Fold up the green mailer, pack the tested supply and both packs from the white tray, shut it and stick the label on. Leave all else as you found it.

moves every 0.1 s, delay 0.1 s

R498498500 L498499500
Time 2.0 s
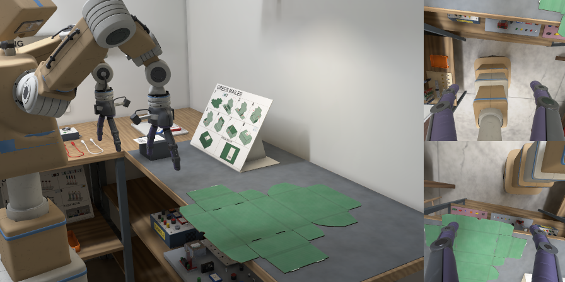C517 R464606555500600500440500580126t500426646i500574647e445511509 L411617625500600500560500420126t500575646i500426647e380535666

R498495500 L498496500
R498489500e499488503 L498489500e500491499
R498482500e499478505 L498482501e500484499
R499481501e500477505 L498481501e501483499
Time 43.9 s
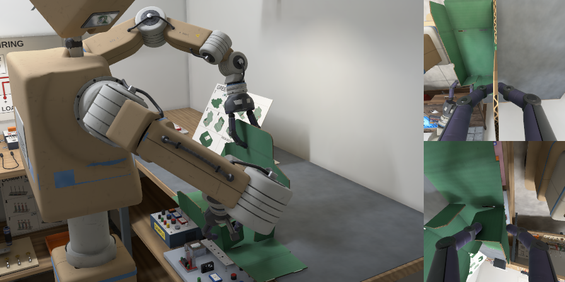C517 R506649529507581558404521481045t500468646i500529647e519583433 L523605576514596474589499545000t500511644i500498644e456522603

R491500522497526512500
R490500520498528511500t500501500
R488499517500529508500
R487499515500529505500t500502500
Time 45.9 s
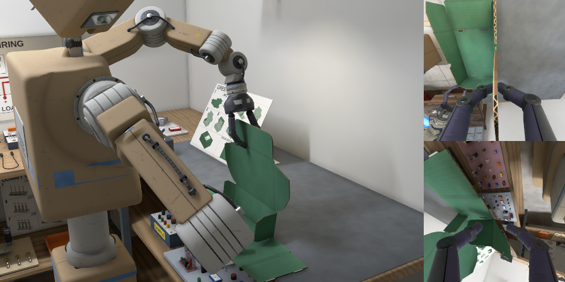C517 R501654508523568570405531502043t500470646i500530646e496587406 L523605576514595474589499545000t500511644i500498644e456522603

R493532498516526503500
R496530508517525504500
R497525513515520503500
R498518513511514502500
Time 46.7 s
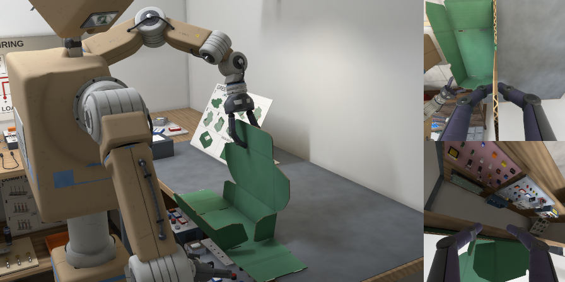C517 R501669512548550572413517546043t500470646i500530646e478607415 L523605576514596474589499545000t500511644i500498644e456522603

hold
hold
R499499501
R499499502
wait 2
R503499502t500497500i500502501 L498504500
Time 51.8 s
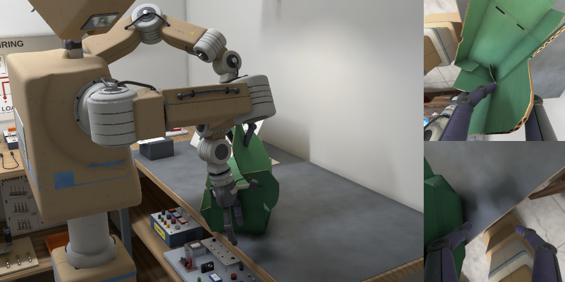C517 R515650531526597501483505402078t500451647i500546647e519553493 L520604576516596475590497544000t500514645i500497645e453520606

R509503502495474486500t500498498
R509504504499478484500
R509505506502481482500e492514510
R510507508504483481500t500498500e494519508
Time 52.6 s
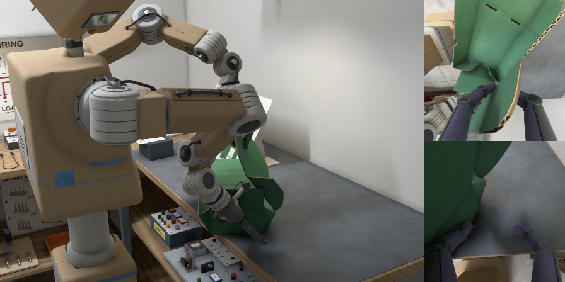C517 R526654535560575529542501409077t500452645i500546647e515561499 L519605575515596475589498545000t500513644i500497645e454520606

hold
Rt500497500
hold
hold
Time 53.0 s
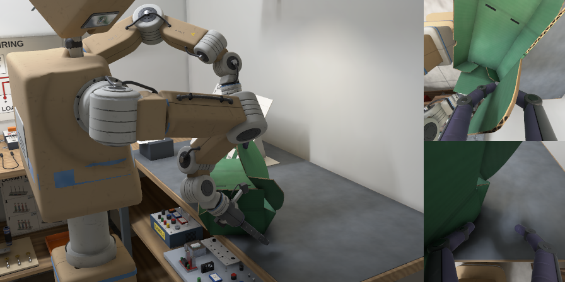C517 R527655535563571533546501411074t500455646i500546647e515564498 L519605575515596475589498545000t500513644i500497645e454520605

R501499498t500496500 L499503497
R503499494e505503491 L501503498
R505499490e509506483 L502502499
R507499486e510506478 L503501499
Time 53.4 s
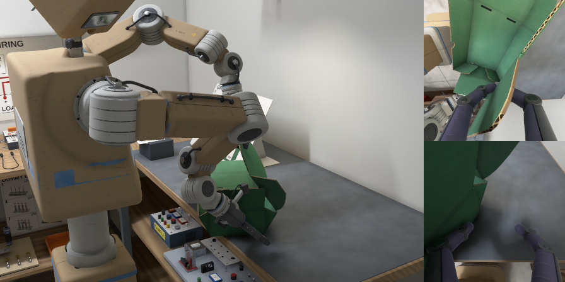C517 R528655534563571533546501411077t500452646i500546647e518565494 L520605575514596474589499545000t500512644i500497645e455521605

R507499484e512504476 L503501499
R506499483e511503475 L503500500
R506498483t500501500e510501475 L503499500
R506498483e510499474 L503499501
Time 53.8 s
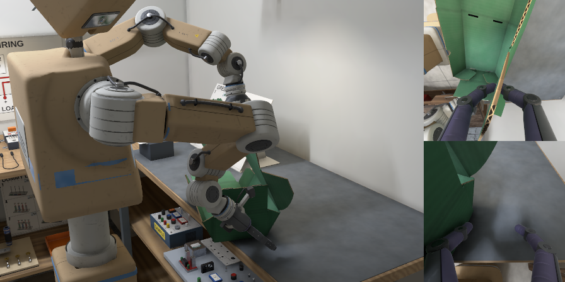C517 R531655528563571532545500411077t500452646i500546647e522566486 L522606576513596474589500545000t500511644i500497645e455522604

R506498482e509496475 L503499501
R505497481t500501500e508494475 L502498501
R504496479t500501500e508491475 L501498501
R504495477t500501500e507487476
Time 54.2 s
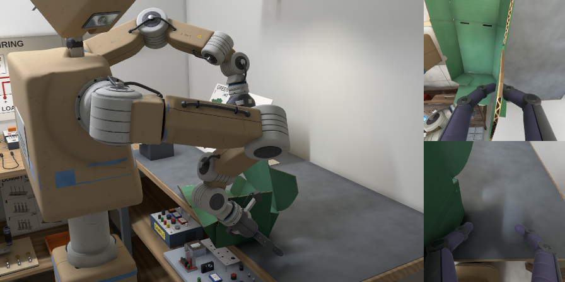C517 R535655520563571532545500411076t500453646i500546647e526566474 L524605576513596474589500545000t500511644i500498644e456523602

R504494476t500501500e506481480
R504494476e505478483
R503493475e506483468
R504490475e501496441
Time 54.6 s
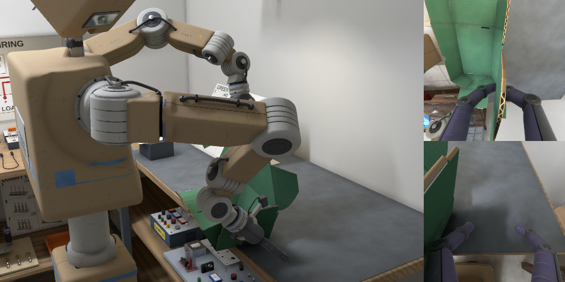C517 R537653509563571532545500411075t500454646i500546647e529559464 L524605576513596474589500545000t500511644i500498644e457523602

R507484474e494501429
R510479474e489498437
R510478475e485493445
R510479477e482493450
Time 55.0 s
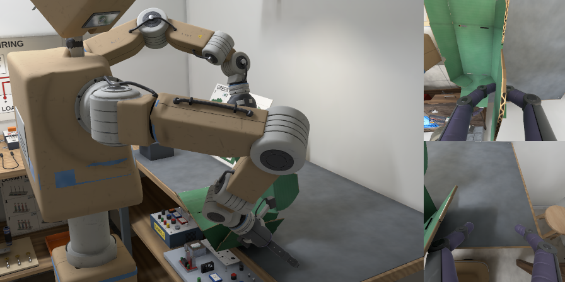C517 R541648498563571531544500410075t500454646i500546647e527558438 L524605576513596474589500545000t500511644i500498644e456523602

R508483482e482496460
R504488486e485498471
R501493492e491499484
Re497501495
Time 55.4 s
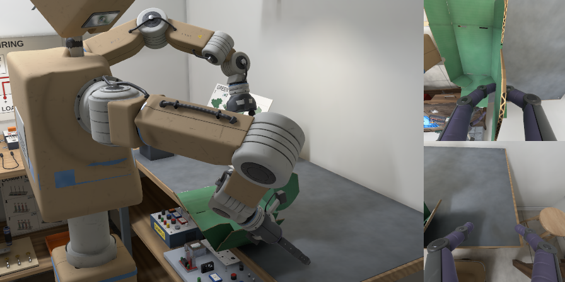C517 R545640489563571532545501411075t500454646i500546647e520556418 L524605576513596474589500545000t500511644i500498644e457523602

R499499501
hold
hold
hold
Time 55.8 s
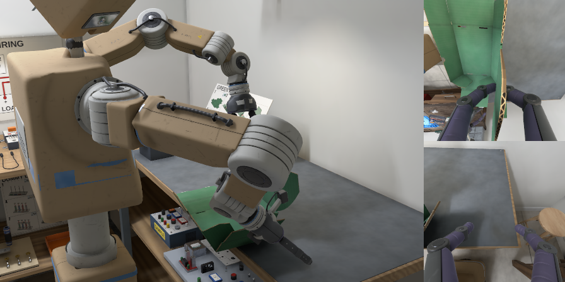C517 R545640489563571532545501411075t500454646i500546647e519556418 L524605576513596474589500545000t500511644i500498644e457523602

L497499501
R498499499 L497499502
L497499502
hold
hold
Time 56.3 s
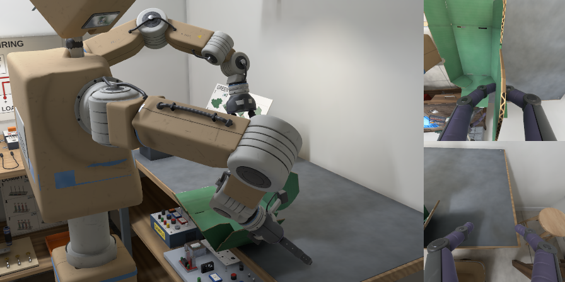C517 R545640488563571532545501411075t500454646i500546647e519556418 L524605577513596474589500545000t500511644i500498644e456523603

R494493503499500501500t500505500i500494500e503495502
R490486507499500503500t500511500i500488500e506489509
R487480509499500505500t500512500
R485476510499501506500t500512500i500488500e520469541
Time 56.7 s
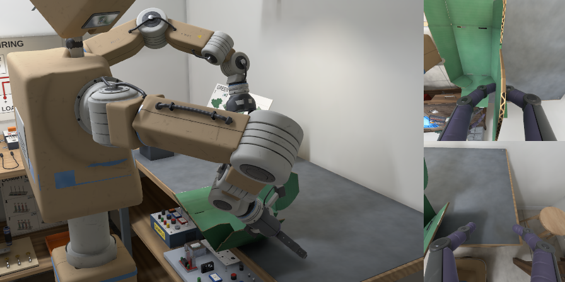C517 R542637491560573532545502411062t500461646i500539647e520554419 L524605577513596474589500545000t500511644i500498644e456523603

R486474510498502506500t500512500i500488500e520466552
R487472512497502506500t500512500i500488500e516463557
R488476518496502507500t500503499i500495499
R489486526496503507500t500513496i500481494
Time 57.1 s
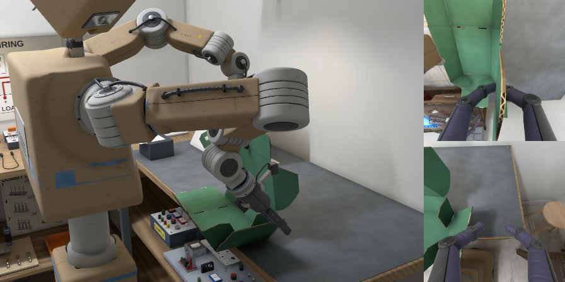C517 R536626496553579531544505411034t500475646i500526647e527541438 L524606577513596474589500545000t500511644i500498644e456523603

R490493533496503507500t500504499i500495499
R490498537497502508500t500514496i500481494 L498499500
R489500538498501508500t500497502i500505503
R490500537498501507500
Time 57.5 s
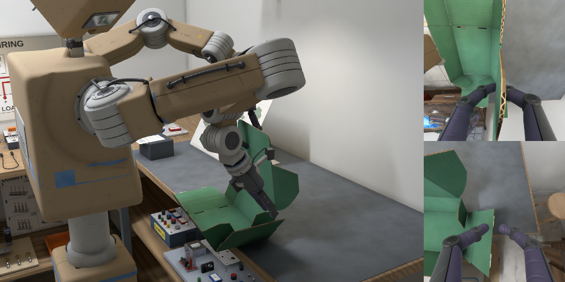C517 R532625510545586525541505409011t500485643i500513643e527532459 L524606577513596474589500545000t500511644i500498644e456523602

R490500538498501506500
R489500539499500504500
R491502537500500502500
R494506533e493508530
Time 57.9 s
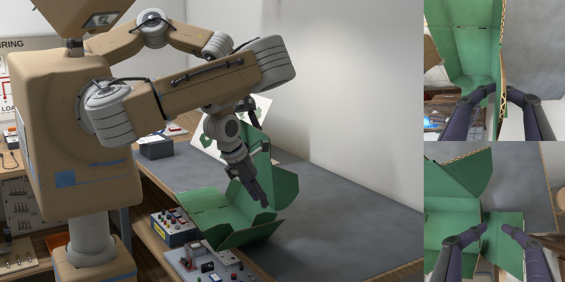C517 R528625527539589522539506408025t500479646i500521647e525531474 L524606577513596474589500545000t500511644i500498644e456523602

R498511525e495510522
R503516518
R506518511
R505517507
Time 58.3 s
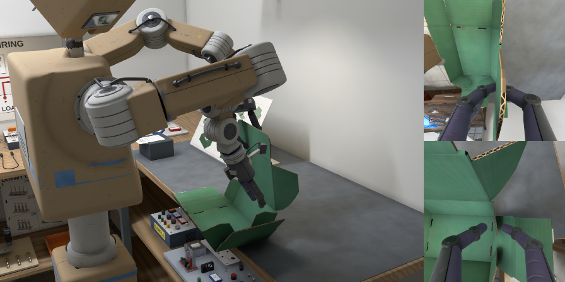C517 R528632537538590522539506408025t500479646i500521647e523536484 L524606577513596474589500545000t500511644i500498644e456523602

R503516503
R500515501
R499514500
R498513500
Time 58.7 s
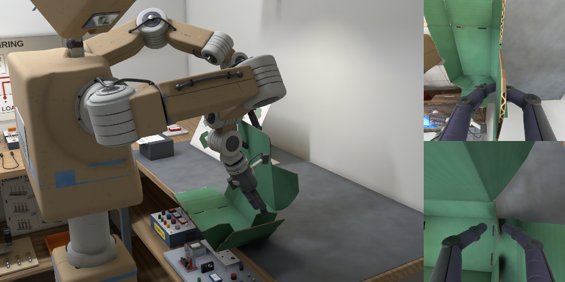C517 R529639539538590522539506408025t500479646i500521647e523542486 L524606577513596474589500545000t500511644i500498644e456523602

R498512499
R499508499
R499504500
R499501500
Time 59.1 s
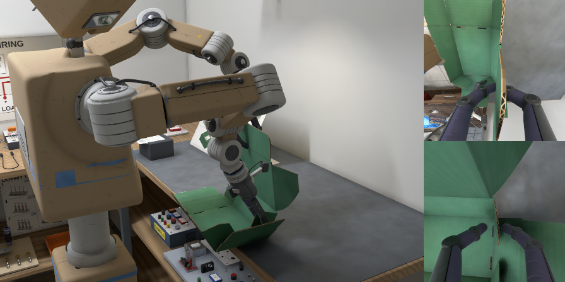C517 R529644538538590523539506408025t500479646i500521647e523546486 L524606577513596474589500545000t500511644i500498644e456523602

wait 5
R499498499
hold
hold
hold
Rt500504500i500495500
hold
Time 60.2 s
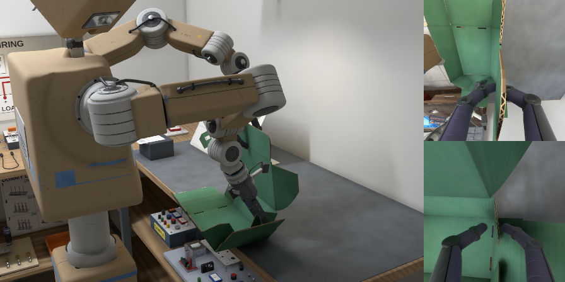C517 R529645538538589523539506408025t500479646i500521647e523547486 L524606577513596474589500545000t500511644i500498644e456523602

Rt500504500i500495500
Rt500504500i500494500
Rt500504500i500495500
Rt500504500i500494500
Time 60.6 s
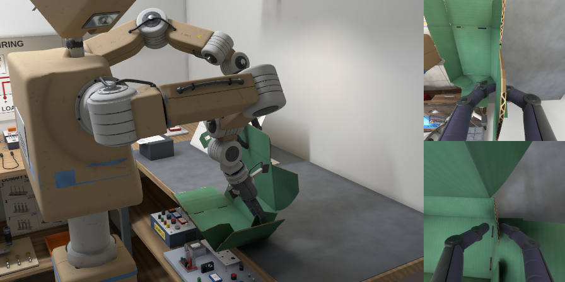C517 R529645538538589523539506408016t500483646i500516647e523547486 L524606577513596474589500545000t500511644i500498644e456523602

Rt500504500i500494499
Rt500504500i500494499
Rt500504500i500494500
Rt500504500i500495500
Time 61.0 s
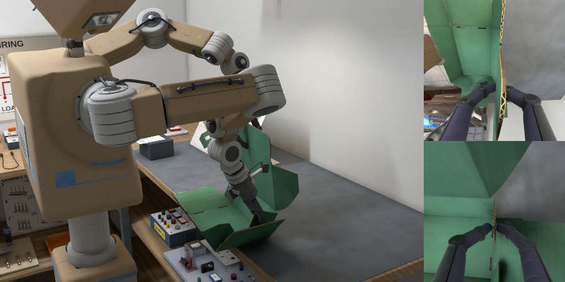C517 R529645538538589523539506408004t500488646i500509647e523547486 L524606577513596474589500545000t500511644i500498644e456523602

Rt500504500i500499500
Rt500505498i500492496
Rt500515492i500477486
Rt500523486i500464475
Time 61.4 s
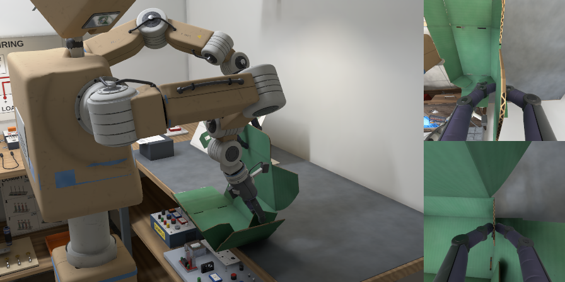C517 R529644538538589523539506408000t500491646i500508647e523547486 L524606577513596474589500545000t500511644i500498644e456523602

Rt500525484i500462472
hold
Ri500463473
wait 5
R500498500500499500500
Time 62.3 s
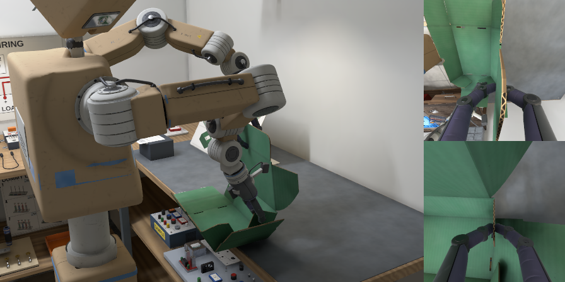C517 R529645538538590523539506408000t500493645i500506646e523547486 L524605577513596474589500545000t500511644i500498644e456523602

R502499501500497500500 L497499500
R504499502500495500500 L496499500500499500500
R504499502500494500500 L497498500
R504499501500494500500 L497498500
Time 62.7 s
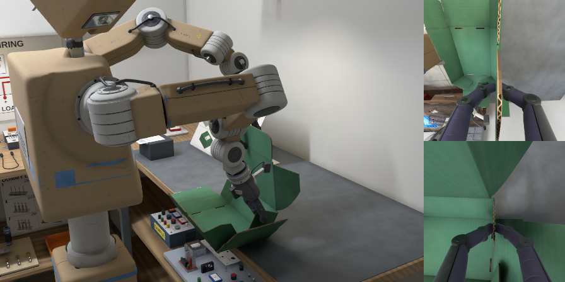C517 R531645539537590524544506411000t500493645i500506646e524547485 L523606577513596474589500546000t500511644i500498644e456523603

R504500501501495500500 L497498500
R502501500501496500500 L496498500500499500500
R497503498 L496498500
R493505497
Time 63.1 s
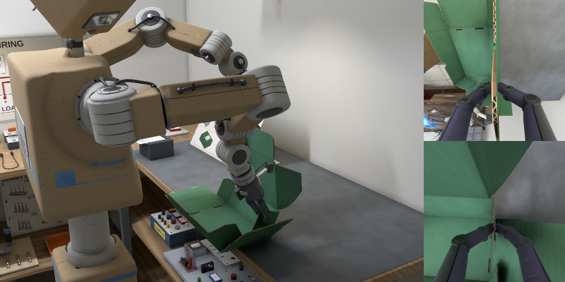C517 R532645539535589527550507414000t500493645i500506646e525547482 L522605577514596474589500546000t500511644i500498644e455522604

R491507496 L497498501
R491507496 L496498501
R492509496 L497498500500499500500
R493511496499500501500 L497498500
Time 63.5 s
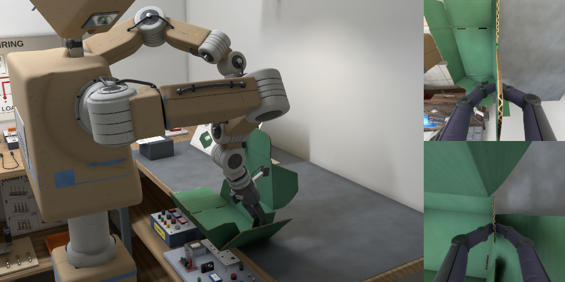C517 R530647538536589528550507414000t500493644i500506646e525549482 L521605577514596474588500547000t500511644i500498644e455522604

R493512496
R495511497
R497509498
L499500500
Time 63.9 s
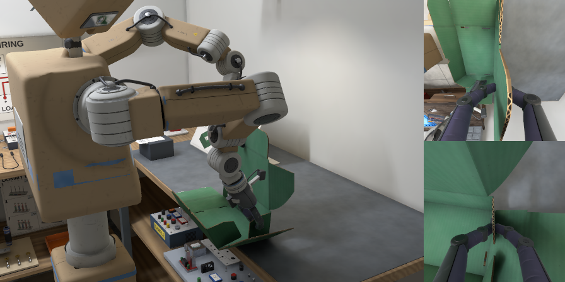C517 R527649537536589528551507414000t500493644i500505645e525550483 L521605578514596474588500547000t500511644i500498644e455521605

R499507498
hold
hold
hold
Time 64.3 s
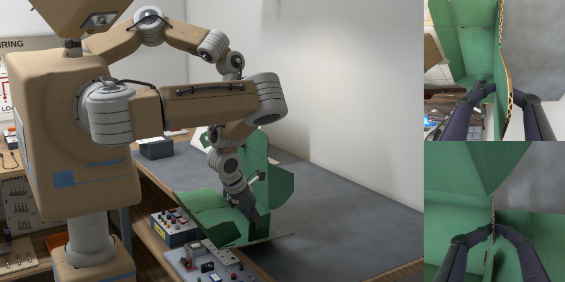C517 R527650537536589528551507414000t500493644i500505645e525551483 L521605578514596474588500547000t500511644i500498644e455521605

hold
L500500500500503500500
L502500502500506499500
L509501505498506497500
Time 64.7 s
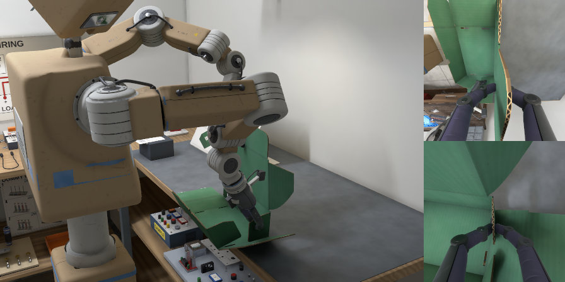C517 R527650537536589528551507414000t500493644i500505645e525551483 L521605578513595473590500544000t500511644i500498644e455522605

L516502508495504495500
L521503510492503494500
L523505511491501493500
L524508511491500492500i500532477
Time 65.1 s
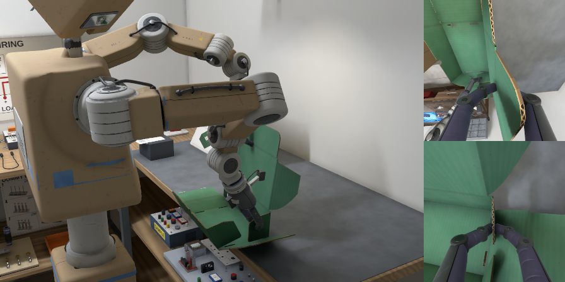C517 R527650537536589528551507414000t500493644i500505645e525551483 L529605581518591464592497539000t500512645i500499644e456527606

L524510511491500492500
L523512510492501492500
L522513509492501492500
L516511507494500493500
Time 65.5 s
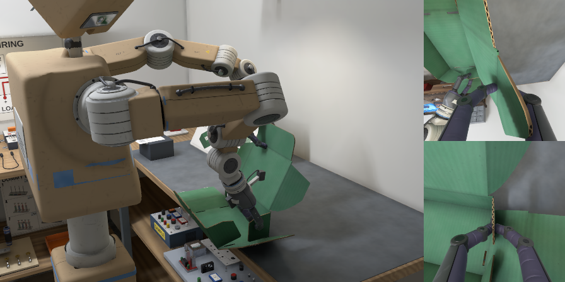C517 R527650537536589528551507414000t500493644i500505645e525551483 L539609586526584452592494539000t500513646i500499644e459539608

L511509505496499494500
hold
L501501500500499498500t500472483i500531477
L495496497503499500500
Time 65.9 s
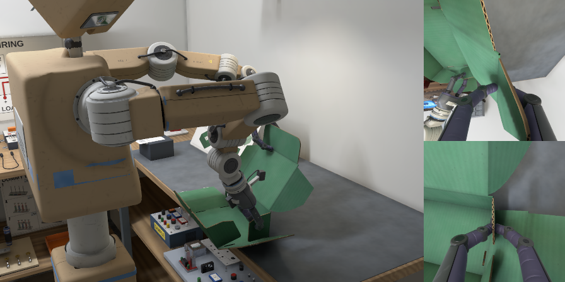C517 R527650537536589528551507414000t500493644i500505645e525551483 L542612588529580448592492539000t500514646i500499644e461548606

L487492494506499503500
L479488490508499505500
L473487487510499507500
L468489485512499508500
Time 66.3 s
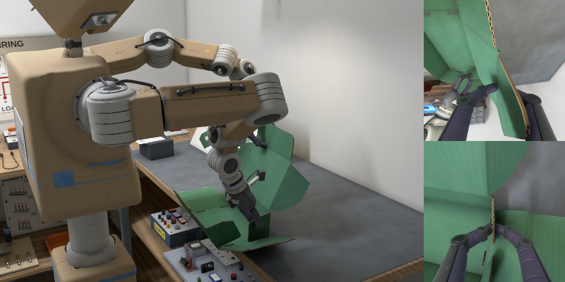C517 R527650537536589528551507414000t500493644i500505645e525551483 L536608585524586456592494539000t500513645i500499644e459538608

L468492486512499508500
L471496487510500508500
L477500490508500507500t500475486i500530479
L486502494505500505500
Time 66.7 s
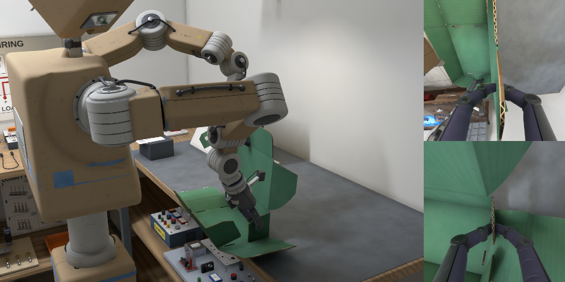C517 R527650537536589528551507414000t500493644i500505645e525551483 L524605579515594471592498540000t500511644i500499643e456525606

L494504498
L498505499
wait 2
R500503499 L497503500
R500501499 L497501500
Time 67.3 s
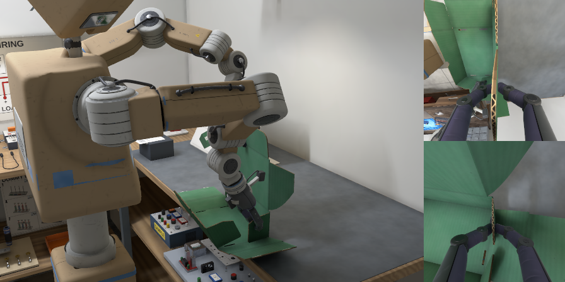C517 R527650537536589528551507414000t500493644i500505645e525551483 L522605579513595473592499540000t500511644i500499644e456523604

R501500499499499501500 L497500499500499501500
R502500499499498501500 L496499498500497501500
R503500498500496500500 L496499497500496501500
R504501498500495500500 L496499497501496501500
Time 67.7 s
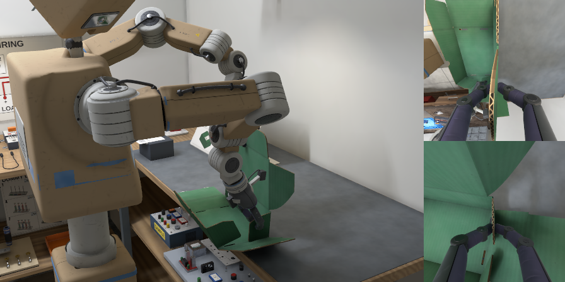C517 R528649537535590528552506415000t500493644i500505645e525550482 L522605578513595473591499542000t500511644i500498644e455522605

R505502497500495501500 L496499496501495501500
R506502497500496501500 L497499496500495500500
R505503498500497500500e503506491 L498501498
R503503499499498500500e503510492 L500504499
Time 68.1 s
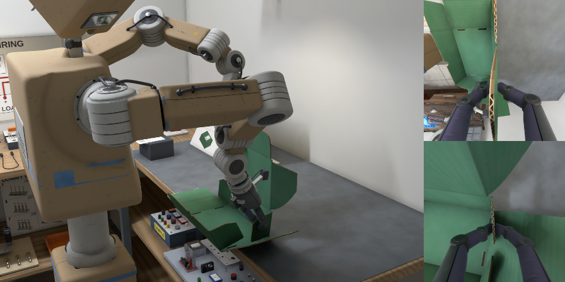C517 R530649536532589531559507419000t500493644i500505645e527550477 L521604577515596474588499548000t500511644i500498644e455521606

R502504499 L501505500
R502505499 L501505499
hold
hold
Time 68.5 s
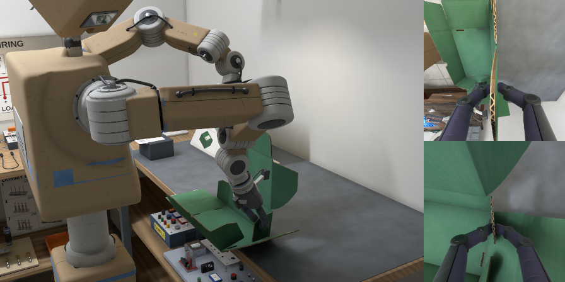C517 R530649536532589531560506420000t500493644i500505645e527551476 L521605578515595474587499549000t500511644i500498644e455522605

R500502499t500519490i500471483 L499504497499501502500
R499499499t500507497i500489495 L497504497498501504500
R498493499t500499500i500501500 L496504498498501505500
R497484498t500497500i500503500 L495504498499501505500
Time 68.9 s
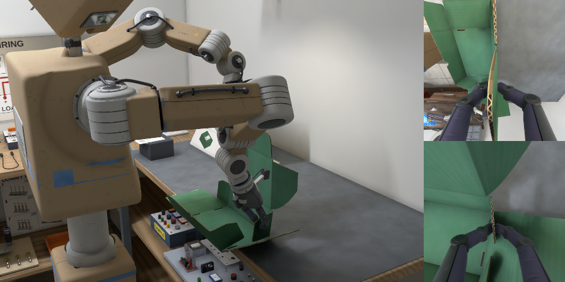C517 R530648536532589531560506420000t500492645i500506645e527551476 L521605578513595473588502548000t500511644i500498644e455523605

R495472496t500496499i500504499
R494463495t500482500i500519500
R494462494502502502500t500470501i500532500 L496501500499500501500
R494464492504504505500t500468501i500534501 L497501500
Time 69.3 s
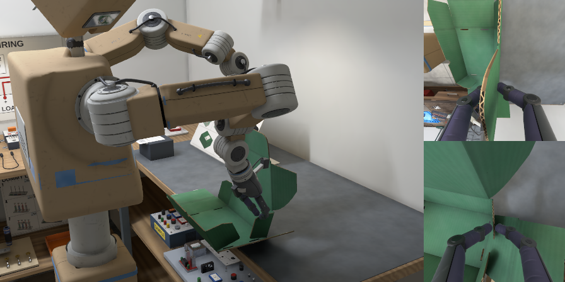C517 R529638535532589531560507420009t500486644i500511645e527543474 L521606578509595472588506547000t500511644i500498644e456523604

R494473487508508510500t500479501
R494481483513513515500
R494484480516515519500i500505500
R494486479516515522500e495509434
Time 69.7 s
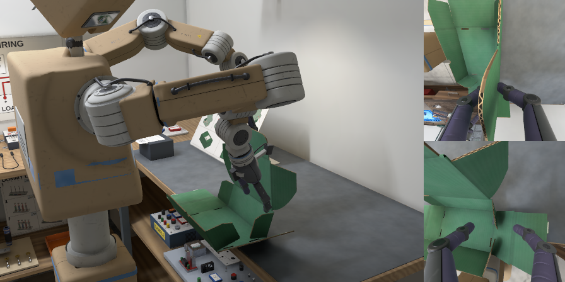C517 R526627530523589539548524415072t500455646i500544646e529538459 L521606578509595471588507547000t500511644i500498644e456524604

R493487478515515524500
R493487479514515524500
R494489480512515525500
R495492479512514527500
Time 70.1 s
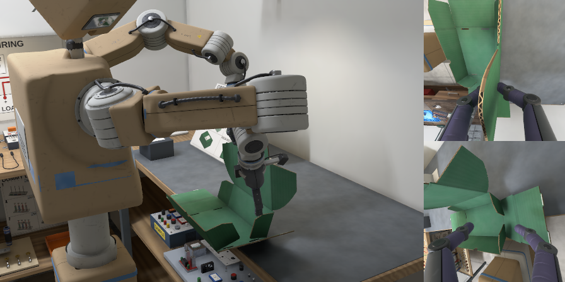C517 R523620520502582557509556418075t500454646i500545646e523544426 L521606578509595471588507547000t500511644i500498644e456524604

R498497478510513527500
R500501477509512527500
R501504476508511528500
R502505476506510528500
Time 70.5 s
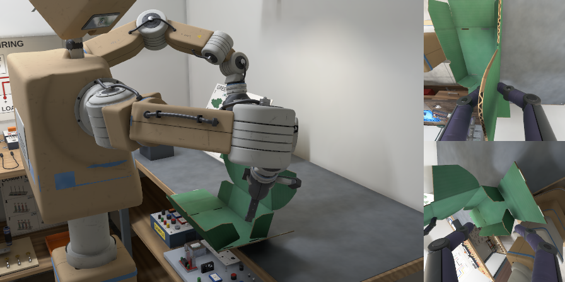C517 R523619510483570569468563429075t500454646i500545646e515551411 L521606578509595471588507547000t500511644i500498644e456524604

R502505477505509529500
R501506477504508529500
R500508479502507528500e502506503
R500512482502505525500
